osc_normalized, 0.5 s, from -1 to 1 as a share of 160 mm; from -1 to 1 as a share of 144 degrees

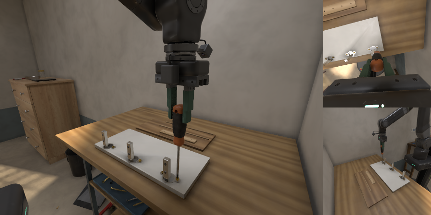R 486 -97 1004, 0 0 -100, 10 -100 0, 31. Base. Camera 248 -323 1120, 61 74 -28, 77 -64 -1

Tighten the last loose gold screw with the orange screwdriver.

[-0.006, -0.011, -0.002, -0.002, 0.001, -0.447, 0.59, 0.000, 0.000, 0.000]
